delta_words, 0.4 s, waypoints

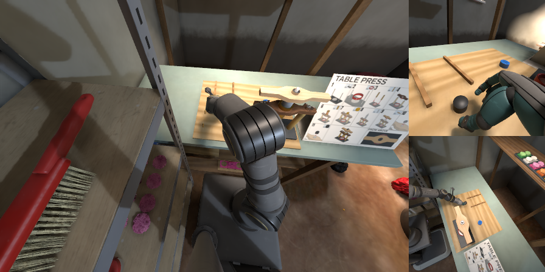R 101 543 520, -18 83 52, 94 0 33, 30, tips 12 10 105, 12 69 105, 6 37 62. Base. Camera 1393, 0 86 51, 100 0 0

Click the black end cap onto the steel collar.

R right 1 down 26 away 27 close 1t499500500i500501500m500500499 B500500500
